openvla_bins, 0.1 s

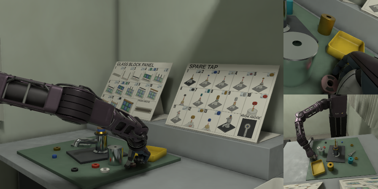R -36 257 1181, -31 91 27, 48 -9 87, 25, tips 13 13 91, 13 65 92, 5 37 58, -8 35 51, -18 33 47. Camera 1202, 1 -99 -11

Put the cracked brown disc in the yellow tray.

128 126 128 128 128 128 79 128 128 128 128 128 128 128 128 128 128 128 129 128 128 128
